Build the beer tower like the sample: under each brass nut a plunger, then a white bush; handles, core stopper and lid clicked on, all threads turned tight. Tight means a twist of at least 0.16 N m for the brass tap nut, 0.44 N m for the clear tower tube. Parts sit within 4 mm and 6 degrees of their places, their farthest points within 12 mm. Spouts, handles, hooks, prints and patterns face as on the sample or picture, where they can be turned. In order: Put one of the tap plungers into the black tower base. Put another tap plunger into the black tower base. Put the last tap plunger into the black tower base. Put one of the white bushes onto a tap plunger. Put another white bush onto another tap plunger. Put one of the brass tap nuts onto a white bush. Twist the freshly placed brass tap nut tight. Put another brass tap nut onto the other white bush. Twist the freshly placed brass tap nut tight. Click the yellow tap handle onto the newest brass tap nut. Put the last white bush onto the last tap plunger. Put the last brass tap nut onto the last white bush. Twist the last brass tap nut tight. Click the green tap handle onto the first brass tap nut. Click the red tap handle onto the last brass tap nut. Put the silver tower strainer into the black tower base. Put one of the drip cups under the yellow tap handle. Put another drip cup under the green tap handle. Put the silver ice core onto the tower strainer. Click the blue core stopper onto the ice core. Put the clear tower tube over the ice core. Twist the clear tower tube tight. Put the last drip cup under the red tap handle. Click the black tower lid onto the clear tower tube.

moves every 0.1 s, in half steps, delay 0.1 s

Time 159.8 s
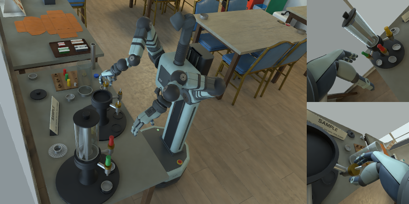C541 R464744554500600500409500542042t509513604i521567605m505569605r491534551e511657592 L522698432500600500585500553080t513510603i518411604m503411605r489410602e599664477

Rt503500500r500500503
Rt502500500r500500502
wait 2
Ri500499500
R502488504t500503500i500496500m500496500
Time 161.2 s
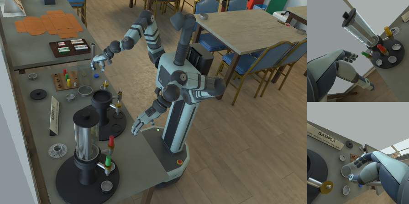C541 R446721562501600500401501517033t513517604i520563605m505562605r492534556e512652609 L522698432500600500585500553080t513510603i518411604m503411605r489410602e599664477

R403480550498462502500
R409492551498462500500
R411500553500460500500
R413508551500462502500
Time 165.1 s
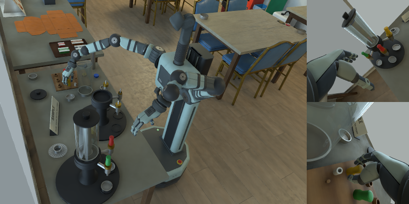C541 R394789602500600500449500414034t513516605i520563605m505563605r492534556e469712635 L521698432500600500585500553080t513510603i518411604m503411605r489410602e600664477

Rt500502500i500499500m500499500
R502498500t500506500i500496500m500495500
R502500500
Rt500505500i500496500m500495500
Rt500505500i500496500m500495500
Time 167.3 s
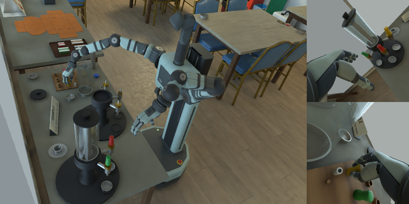C541 R394788602500600500449500414013t513527604i520551605m506553605r492534551e469711635 L521698432500600500585500553080t513510603i518411604m503411605r489410602e600664477

R502434500r500500498
R504414502i499496499r500501498
R502398502t501508498
R502388500m500495498
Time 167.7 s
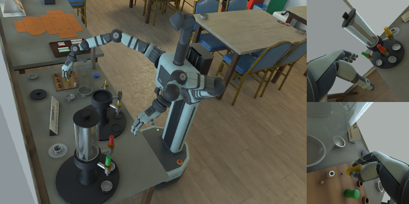C541 R393772603500600500449500414013t513527604i520551605m506554605r492535548e471700636 L521698432500600500585500553080t513510603i518411604m503411605r489410602e600664477

R504384498t501509497i499495498r500501499
R508384499
R512386495502500500500r500501499
R521388490m499495498
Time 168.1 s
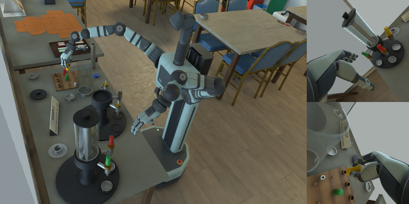C541 R394748602500600500448500414012t513527604i519551605m506553605r492536547e476688636 L521698432500600500585500553080t513510603i518411604m503411605r489410602e600664477

R534392481
R547398472
R561412463t501510498e544442506
R574428454
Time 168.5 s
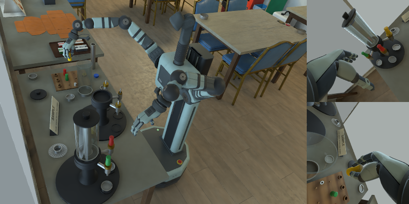C541 R403728596500600500448500414012t513527604i519551605m505553605r492536547e485675636 L521698432500600500585500553080t513510603i518411604m503411605r489410602e600664477

R585446447t500510497
R591462443
R595476440
R595486440
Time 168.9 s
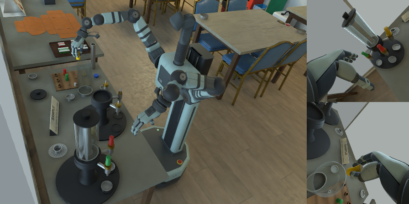C541 R421719584500600500448500414012t512527604i519551605m505553605r492536547e496664639 L522698432500600500585500553080t513510603i518411604m503411605r489410602e599664477

R595494440
R598500438
R596506438
R596512438
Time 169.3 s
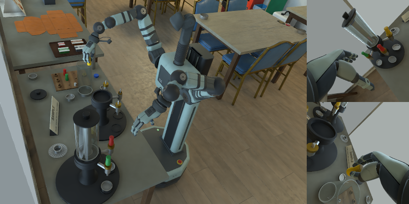C541 R440719571500600500448500414012t512527604i519551605m505553605r492536547e505658640 L522698432500600500585500553080t513510603i518411604m503411605r489410602e599664477

R595516440
R593520442
R583522449
R568524458e497496484
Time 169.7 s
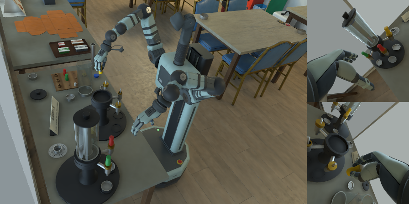C541 R459723558500600500448500414012t512527604i519551605m505553605r492536547e510654636 L522698432500600500585500553080t513510603i518411604m503411605r489410602e599664477

R542524475e482506495
R519524492m500494497e476510500
R504516500e484508499
hold
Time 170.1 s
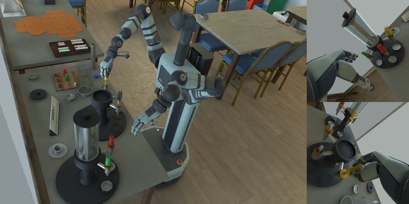C541 R465728554500600500448500414012t512527604i519551605m505553605r492536547e507655636 L521698432500600500585500553080t513510603i518411604m503411605r489410602e599664477

hold
hold
hold
hold
R498500504
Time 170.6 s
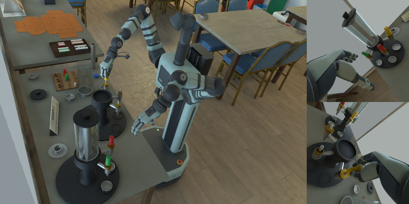C541 R465728554500600500448500414012t512527604i519551605m505553605r492536547e507656636 L522698432500600500585500553080t513510603i518411604m503411605r489410602e599664477

hold
hold
hold
R502502504496500500500
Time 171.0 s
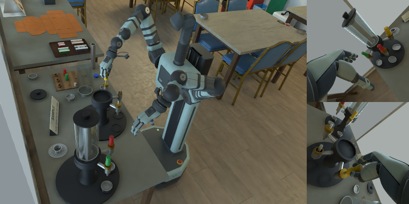C541 R464728554500600500448500414012t512527604i519551605m505553605r492536547e507656636 L522698432500600500585500553080t513510603i518411604m503411605r489410602e599664477

R502504504494500501500e485512515
R502506504e481516514
R502508502e481514506
R502508500e484510503
